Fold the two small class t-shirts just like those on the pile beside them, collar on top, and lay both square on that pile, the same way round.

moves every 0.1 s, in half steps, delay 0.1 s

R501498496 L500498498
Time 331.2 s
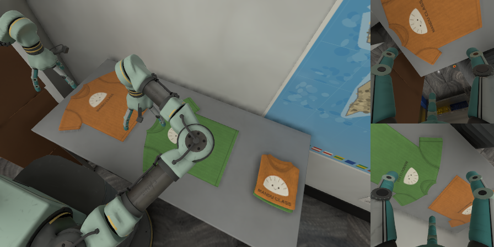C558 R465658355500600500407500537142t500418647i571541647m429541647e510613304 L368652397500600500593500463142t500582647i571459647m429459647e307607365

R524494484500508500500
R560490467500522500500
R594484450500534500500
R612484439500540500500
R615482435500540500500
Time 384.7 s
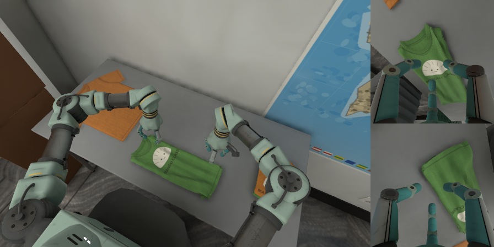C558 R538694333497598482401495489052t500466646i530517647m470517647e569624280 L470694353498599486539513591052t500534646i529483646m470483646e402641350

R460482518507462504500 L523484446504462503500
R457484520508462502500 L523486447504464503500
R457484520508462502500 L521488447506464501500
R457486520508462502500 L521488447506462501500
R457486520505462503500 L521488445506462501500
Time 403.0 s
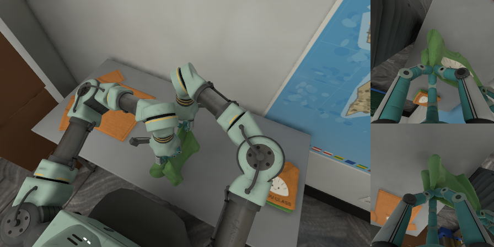C558 R504655346500600500457500410003t500496646i509507646m489508645e544598288 L489656314500600500443500582002t500511644i507497643m492496643e432619347

hold
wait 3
R507498495502510500500 L497496504502510500500
R515498495502520500500 L494496509502520500500
R524496495502528500500 L493494513502528500500
R523496496500530500500 L493496513500530500500
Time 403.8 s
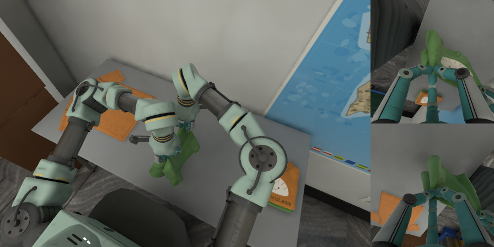C558 R506656346500600500451500413003t500496646i509507646m489508645e546598287 L489656315500600500449500586002t500511644i507497643m492496643e431619347

R523496496500530500500 L493496515500530500500e485500503
R524496495500530500500 L493496517500528500500
R522496494500530500500 L493496517500528500500
R522496492500530500500 L494496517500528500500
R520496492500530500500 L496496518500530500500
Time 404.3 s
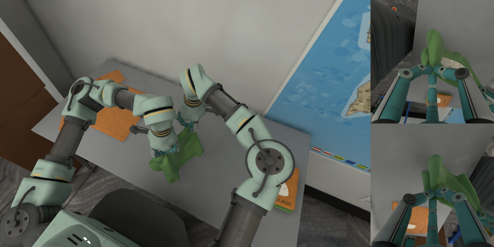C558 R511655345500600500433500425003t500496646i509507646m489508645e549598286 L487655319500600500468500595002t500511644i507497643m492496643e428618347

R522496492500528500500 L496496520500530500500
R520496492500528500500 L496496520502530500500
R520498492500530500500 L496496520502530500500
R518498489500530500500 L498496520502530500500
R518496489500530500500 L498496520500530500500
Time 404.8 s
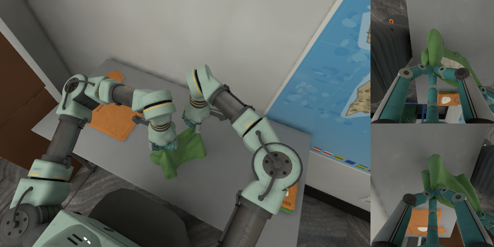C558 R515655344500600500419500442003t500496646i509507646m489508645e552599284 L486655324500600501490499599002t500511644i507497643m492496643e424615347

R516496489500528500500 L500496520500530500500
R516496489500530500500 L500496522500528500500
R515496489500530500500 L500496522500528500500
R515496489500530500500 L502496523500528500500
R513496488500530500500 L502496521500530500500
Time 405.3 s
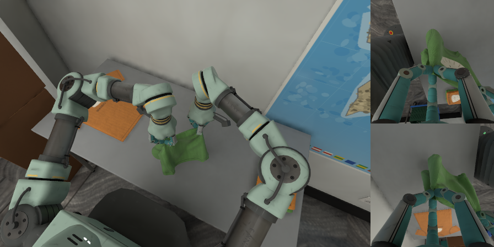C558 R519655342500600500408500461003t500496646i509507646m489508645e555599282 L487655329500600500511500599002t500511644i507497643m492496643e422613347

R513496488500530500500 L502496523500530500500
R513496488500528500500 L504496523500530500500
R513496488500528500500 L504496523500530500500
R511496488500528500500 L504496523502530500500
R511496488500530500500 L504496523502530500500
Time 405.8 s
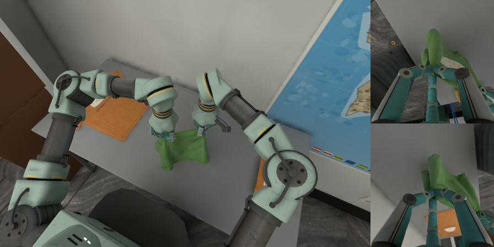C558 R522655340500600500402500481003t500496646i509507646m489508645e558599280 L487654334500600500533500594002t500511644i507498643m492496643e420611347

R511496488500530500500 L505496524502528500500
R509496487500530500500 L508496522500528500500
R509496487500530500500 L510496522500528500500
R507496487500530500500 L509496524500530498500
R507496487500530500500 L509496524500530498500
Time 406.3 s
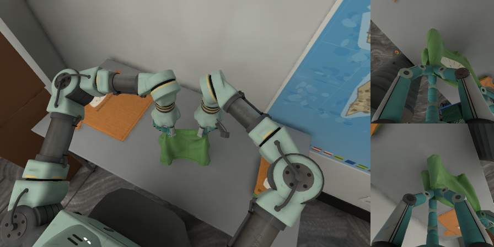C558 R524654338500600500400500503003t500496646i509507646m489508645e561599278 L489654339499600500552500585002t500511644i507498643m492496643e420609346

R505496487500530500500 L507496524500530500500
R505498487500528500500 L510496522500530500500
R504498489500528500500 L512496523500530500500
R504498489500528500500 L512496523500530500500
R502496488500530500500 L514496523502530500500
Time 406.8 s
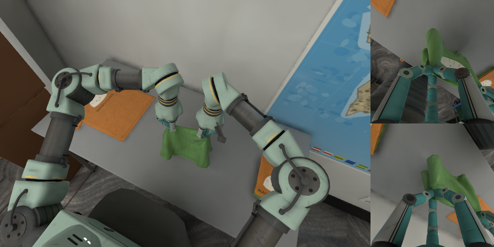C558 R525654336500600500403500524003t500496646i509507646m489508645e563599277 L491654345500600500570500572002t500511644i507498643m492496643e422607345

R500496488500530500500 L514496523502528500500
R500496490500528500500 L514496519502528500500
R500496492500520500500 L509496514
L503498505500510500500
hold
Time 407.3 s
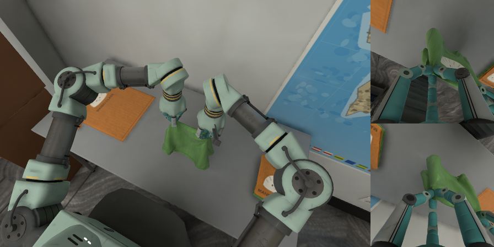C558 R526654335500600500409500542003t500496646i509507646m489508645e564600276 L494654350499600501582500558002t500511644i507498643m492496643e425605344

hold
hold
hold
hold
hold
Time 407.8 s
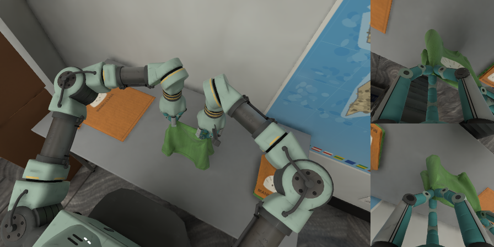C558 R526654335500600500410500543003t500496646i509507646m489508645e564600276 L494654350499600501582500557002t500511644i507498643m492496643e425605344

hold
hold
hold
hold
hold
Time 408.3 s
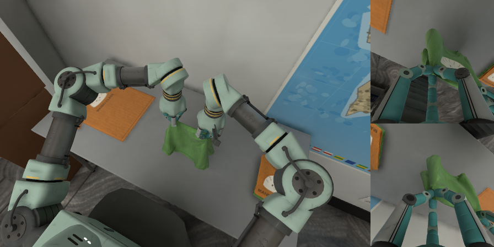C558 R526654335500600500410500543003t500496646i509507646m489508645e564600276 L494654350499600501582500557002t500511644i507498643m492496643e425605344

hold
hold
hold
hold
hold
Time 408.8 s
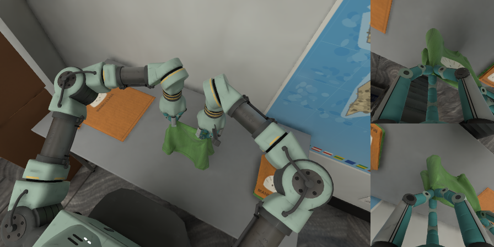C558 R526654335500600500410500543003t500496646i509507646m489508645e564600276 L494654350499600501582500557002t500511644i507498643m492496643e425605344

hold
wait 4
R500496498504500509500 L498496498496500491500
R500496498509500518500 L498496500491500482500
R503496496513500525500 L496494499487500475500
R501496496513500527500 L498496500487502473500
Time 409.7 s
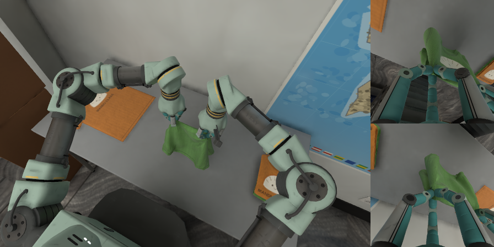C558 R526654335494600503410493543003t500496646i509507646m489508645e566601275 L494654350505600498582497557002t500511644i507498643m492496643e423607345

R501496496513500527500 L496494499487502473500
R500494498513500527500 L496496499487500471500
R500494498513500527500 L496496499487500473500
R500494498513500527500 L496496499487500473500
R501496496513500527500 L498496500487500473500
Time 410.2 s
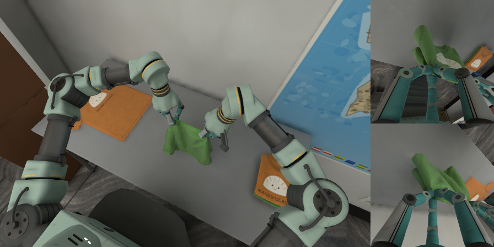C558 R525653335475596512413472541003t500496646i508507646m489507645e575609269 L494653350525596488581486558002t500511644i507498643m492496643e413615348

R501496496513500527500 L498496500485500473500e465558509
R501496496513500527500 L498496498485500473500
R500496498513500527500 L496496497487500473500
R500498498513500527500m524485482 L496496497487500473500
R500496498511500525500 L496498499489500473500
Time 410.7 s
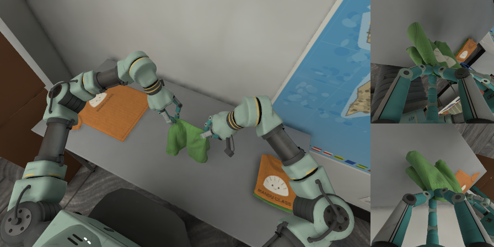C558 R525652335456588521421452537003t500496646i508507646m489507645e583618263 L494652350543588479577476560002t500511644i507498643m492496643e405626350

R501496496509500518500 L498498498491500482500
R500496498
L498496498
hold
hold
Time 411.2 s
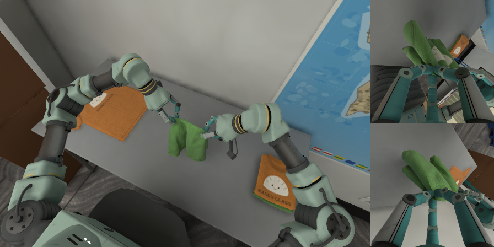C558 R525652335448582525426442535003t500496646i508507646m489507645e586624260 L494652349552582476574471561002t500511644i507498643m492496643e401632350

hold
hold
R496498497
hold
hold
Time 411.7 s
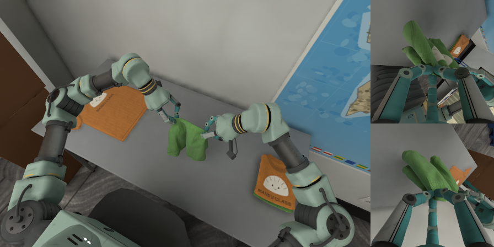C558 R525652335448582525426442535003t500496646i508507646m489507645e586624260 L494652350552582476574471561002t500511644i507498643m492496643e401632350

hold
hold
R498498498
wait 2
R504498503499490496500 L500500490502492502500
R509500506497482493500 L502500482503482505500
R512502511496474489500 L503502476502474509500
R514502511496472489500 L503502476504470511500
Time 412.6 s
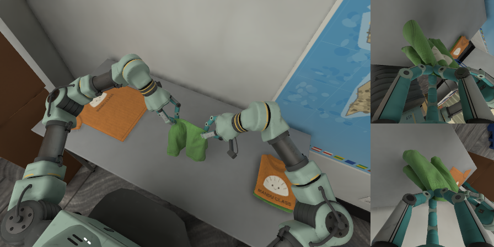C558 R526653336448583522424444532003t500496646i508507646m489507645e585623262 L494653349552583478572472563002t500511644i507498643m492496643e401632350

R512502513496470489500 L503502476502470511500
R514502513498470489500 L503502476504470511500
R512502513498470487500 L505502475502470511500
R510502512498472487500 L505502475502470511500
R510502512498472487500 L507502475502472513500
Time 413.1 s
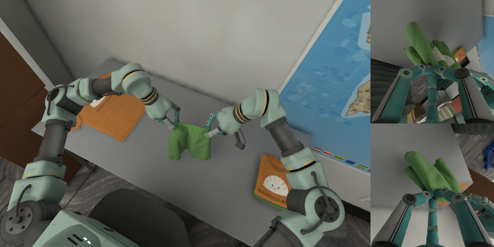C558 R529654338452587509414451516003t500496646i508507646m489507645e579618268 L495654344548587491559476577002t500511644i507497643m492496643e402630350

R510502512498472487500 L507502475502472513500
R508504512500470488500 L509502475500472512500
R508502512500470488500 L509504475500470512500
R505504513500470488500 L509502475500470510500
R505502513502470488500 L509502475500470512500
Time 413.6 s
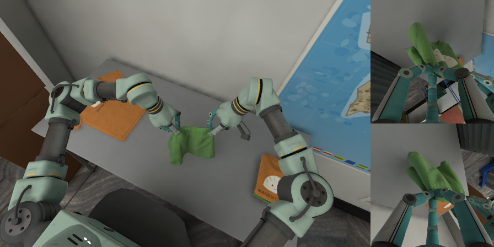C558 R531655341459591499409459497003t500496646i509507646m489507645e573614274 L497655340541591501543480588002t500511644i507497643m492496643e408626350

R504502513502470488500 L511502474498470512500
R504502511502470488500 L513502476498470512500
R502504511502472488500 L513502476498472512500
R504502511504472489500 L513504476498472510500
R502502511504472489500 L513502476498472510500
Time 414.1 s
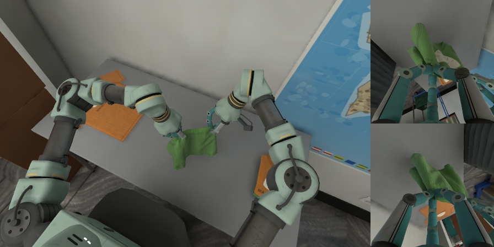C558 R533656344468594492409467476003t500496646i509507646m489507645e565610280 L499656335532594508524484596002t500511644i507497643m492496643e416621349

R500502510504470489500 L515502476496470509500
R498504510504470489500 L517502477496470511500
R498504510504470489500 L517502479494470511500
R498504510506470489500 L519502477496470511500
R498502510506472489500 L518502479494470509500
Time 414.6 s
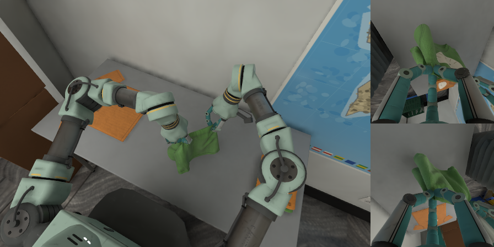C558 R533657347478597489414475456003t500496646i509507646m490507645e558607284 L502657331523597511504488599002t500511644i507497643m493496643e426618348

R498502508506470491500 L519504477494470509500
R496502507506470491500 L518504479494472509500
R496504507508470491500 L518502479494472509500
R494504507508472491500 L520502482492472509500
R494504507508472491500 L520502482492470509500
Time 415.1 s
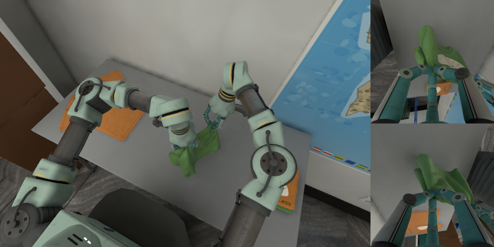C558 R533659350487599489424483437003t500496646i509507646m490507645e554606286 L506659327514599511483492598002t500511644i507497643m493496643e435616345

R493502505508472491500 L522504482492470509500
R493502505510470492500 L522504482492470509500
R493502505510470492500 L522502482491470506500
R493502503509470494500 L522502484491470506500
R493504503509470494500 L522502484491470506500
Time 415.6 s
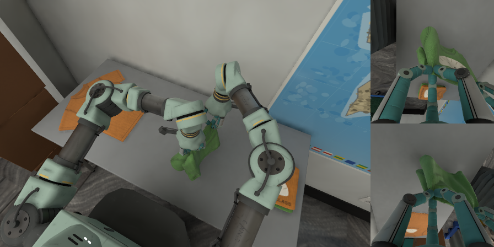C558 R532660351495600493439491422002t500496646i508507646m489507645e553605287 L511660324505600507463496593002t500511644i507497643m493496643e443616342

R491504502511470494500 L524504484491472506500
R491502502511472494500 L523504486491472504500
R494500501 L516502489493480503500
R496498499502490498500
hold
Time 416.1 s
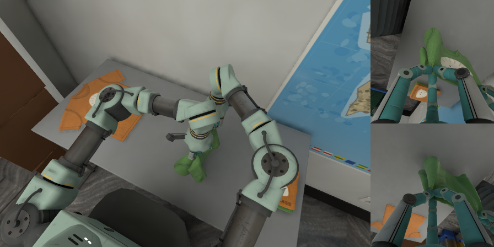C558 R531661353500600500456500410002t500496646i508507646m489507645e554605286 L516661321501600500444500583002t500511644i507497643m493496643e450618340

hold
R496498497
hold
hold
hold
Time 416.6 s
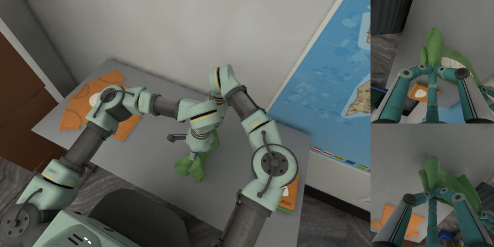C558 R531661353500600500457500410002t500496646i508507646m489507645e554605286 L516661320501600500444500583002t500511644i507497643m493496643e450618340

hold
hold
hold
hold
hold
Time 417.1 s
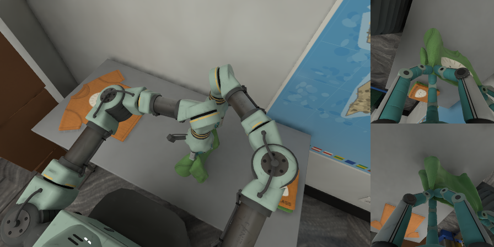C558 R531661353500600500457500410002t500496646i508507646m489507645e554605286 L516661320501600500444500583002t500511644i507497643m493496643e450618340

hold
hold
hold
hold
hold
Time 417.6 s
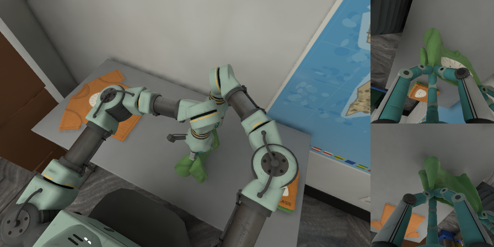C558 R531661353500600500457500410002t500496646i508507646m489507645e554605286 L516661320501600500444500583002t500511644i507497643m493496643e450618340

hold
hold
hold
hold
hold
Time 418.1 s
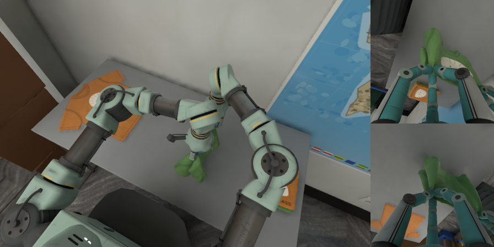C558 R531661353500600500457500410002t500496646i508507646m489507645e554605286 L516661320501600500444500583002t500511644i507497643m493496643e450618340

hold
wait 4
R515498489499500494500 L514498493497500495500
R530498482496500489500 L529500486494500491500
R544500474493500484500 L543502478493500486500
R548500473493500482500 L546502475493500484500
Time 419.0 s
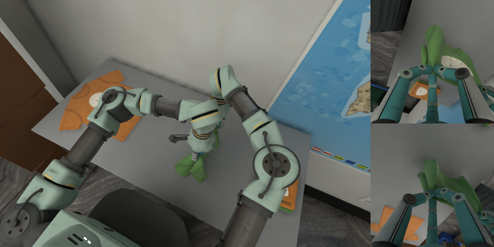C558 R534661351503600499457500410002t500496646i508507646m489507645e555604285 L519661319504600498444504583002t500511644i507497643m493496643e451619339

R548500473493500482500 L548500475493500484500e526536491
R548498475493500482500 L548498475493500484500
R548500475491500484500 L548500475491500484500
R546500475491500484500 L546500473493500482500
R546500473491500484500 L546502475491500482500
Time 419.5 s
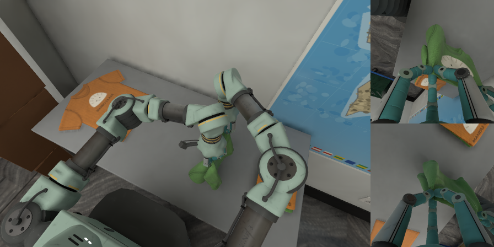C558 R545662346515599493457500410002t500496646i508507646m489507645e557601282 L530662314515599492445515582002t500511644i507497643m493496643e457625337

R546500475493500484500 L546500475493500482500
R548500475493500484500 L548500475491500484500
R544502476493500484500 L544500476493500484500
R526510485493500486500 L526512485495500487500
R503522496 L503522496
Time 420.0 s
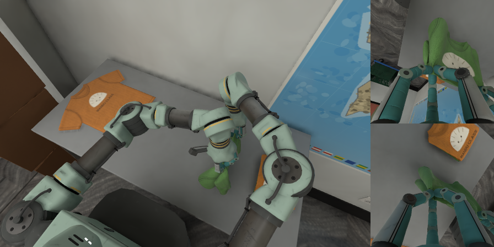C558 R556662341526596488457500410002t500496646i508507646m489507645e559599280 L541662309526596487447526581002t500511644i507497643m493496643e462631335

R485530505497500493500 L485530505497500493500
R478534508499500496500 L478532510
R478534508499500496500 L476534507497500495500
R478534508 L476532507
R471528511498500498500 L471530511
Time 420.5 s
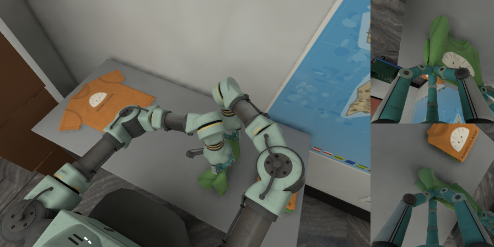C558 R554669342530594486457500410002t500496646i508507646m489507645e557602283 L539669310530594485448529581002t500511644i507497643m493496643e459638337

R462524515 L464522515
R456518518 L458520518
R453518519 L453518519
R453518519 L453518521
R455518520 L455518520
